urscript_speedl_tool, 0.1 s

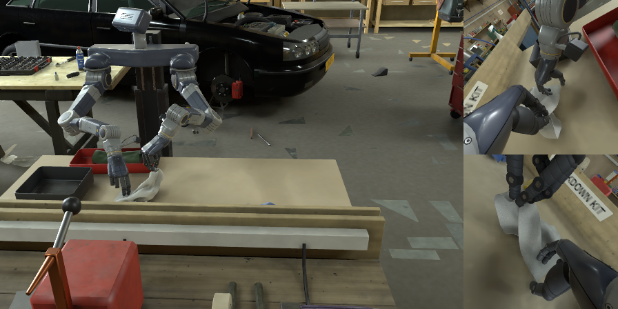R -444 909 1612, 0 100 0, 38 0 -93, 44, tips 15 17 124, 24 76 125, 6 76 125, -10 41 66, -22 39 59. L -323 815 1621, 0 100 0, 89 0 46, 0, tips 17 -38 125, 23 -50 126, 6 -47 126, -10 -42 56, -22 -41 51. Base. Camera 1744, 0 43 90, 100 1 0

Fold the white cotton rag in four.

speedl(in_tool([0.000, 0.000, 0.000, 0.00, 0.00, 0.00]), a=5) # right
rq_move(137) # right
set_thumb([0.000, 0.000, 0.000]) # right
set_index([0.000, 0.000, 0.000]) # right
set_middle([0.000, 0.000, 0.000]) # right
set_ring([0.000, 0.000, 0.000]) # right
set_little([0.000, 0.000, 0.000]) # right
speedl(in_tool([0.000, 0.000, 0.000, 0.00, 0.00, 0.00]), a=5) # left
rq_move(255) # left
set_thumb([0.000, 0.000, 0.000]) # left
set_index([0.000, 0.000, 0.000]) # left
set_middle([0.000, 0.000, 0.000]) # left
set_ring([0.000, 0.000, 0.000]) # left
set_little([0.000, 0.000, 0.000]) # left
set_base([0.000, 0.000, 0.00])
